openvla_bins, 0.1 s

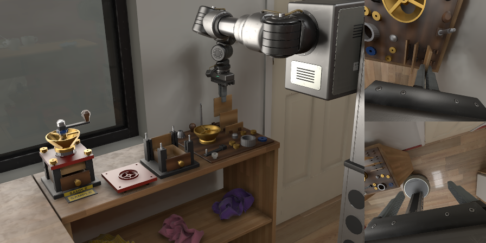R 546 -351 1756, 5 94 34, 85 -22 47, 110. L 178 -99 1787, 5 93 35, -52 -28 81, 5. Base. Camera 674, -5 -94 -35

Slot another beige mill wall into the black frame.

128 128 128 128 128 128 255 122 121 115 129 139 132 0 128 128 128
